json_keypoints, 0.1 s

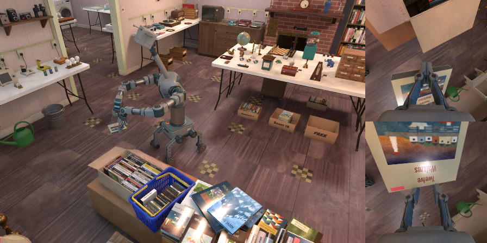R 707 -34 300, 27 -3 -96, 96 -9 27, 32. L 720 124 298, 34 -2 -94, 94 -6 34, 0. Base. Camera 1268 1963 1637, -47 -69 -56, -83 56 0
{"right": {"points": [674.3, -30.0, 415.7, 681.9, -31.6, 293.1, 731.7, -36.1, 307.3]}, "left": {"points": [678.7, 126.1, 410.4, 729.1, 123.5, 301.0, 710.4, 124.8, 294.2]}, "base": [0.0, 0.0, 0.000]}

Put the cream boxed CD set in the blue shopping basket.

{"right": {"points": [673.6, -24.6, 414.8, 681.9, -24.3, 292.3, 731.6, -28.4, 306.6]}, "left": {"points": [679.2, 120.4, 410.1, 729.6, 115.9, 300.8, 710.9, 117.2, 294.0]}, "base": [0.0, 0.2, 0.000]}
